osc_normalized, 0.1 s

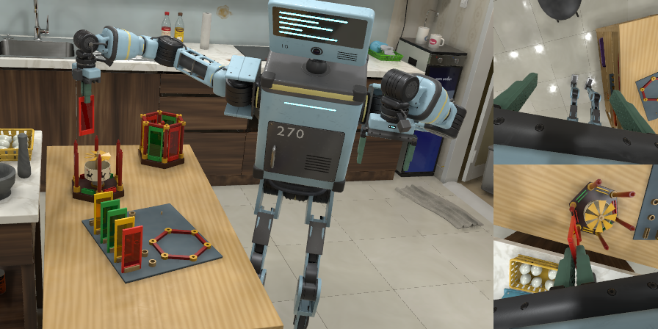R 97 -793 338, 0 0 -100, 57 82 0, 5. L 549 212 460, 0 0 -100, 0 -100 0, 110. Base. Camera 1977 6 1025, -91 -9 -41, -15 98 11

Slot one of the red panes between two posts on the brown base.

[0.002, -0.003, -0.025, 0.000, 0.000, 0.000, 1.00, 0.000, 0.000, 0.000, 0.000, 0.000, 0.000, -1.00, 0.000, 0.000, 0.000]
